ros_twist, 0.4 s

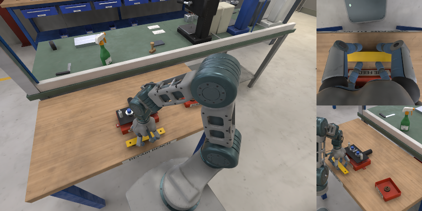R 343 13 29, 0 0 -100, 77 64 0, 61, tips 0 -39 158, 40 0 157, 0 40 157, -42 0 157. Base. Camera 8 126 688, 56 -31 -76, -48 -88 0

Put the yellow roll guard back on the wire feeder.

twist: {linear: {x: 0.000, y: 0.000, z: 0.000}, angular: {x: 0.00, y: 0.00, z: 0.00}}
gripper: {position: 0.050}
thumb: {thumb_x: 0.000, thumb_y: 0.013, thumb_z: -0.001}
index: {index_x: -0.019, index_y: 0.000, index_z: -0.001}
middle: {middle_x: 0.000, middle_y: -0.009, middle_z: -0.002}
ring: {ring_x: 0.008, ring_y: 0.000, ring_z: 0.000}
cmd_vel: {linear: {x: 0.000, y: 0.000}, angular: {z: 0.000}}
